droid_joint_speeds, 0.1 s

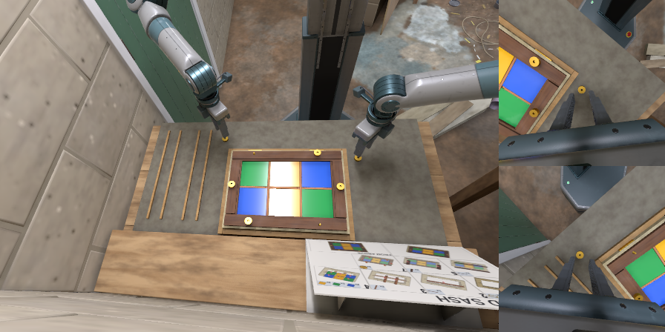R joints -5 61 -28 121 48 -81 89, 349 -413 99, 0 0 -100, 75 67 0, 35. L joints 65 24 -110 111 -124 72 -39, 425 70 98, 0 0 -100, -70 71 0, 35. Torso joints 923. Base. Camera 880 -162 881, -44 -15 -89, -8 99 -13

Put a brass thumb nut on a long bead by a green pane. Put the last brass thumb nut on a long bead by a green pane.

[0.00, 0.00, 0.00, 0.00, 0.00, 0.00, 0.00, 0.73, 0.00, 0.00, 0.00, 0.00, 0.00, 0.00, 0.00, 0.72, 0.000, 0.000, 0.000, 0.00]
